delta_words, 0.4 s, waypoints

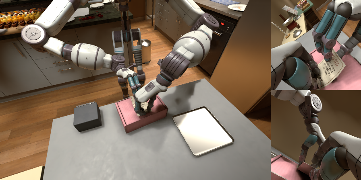R -20 487 435, 31 62 -72, 24 -78 -57, 17, tips 21 39 153, 30 76 155, 6 76 155. L 22 512 363, 1 100 -6, 92 1 39, 12, tips 21 -43 153, 30 -75 155, 6 -75 154. Base. Camera 610, -4 72 69, 100 6 0

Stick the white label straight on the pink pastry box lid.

R left 16 down 1 away 35 tipaway 0 close 1t499500500i500500500m500500500 L right 1 down 13 tipaway 0 open 2t501502501i500499501m500500500 B500500500
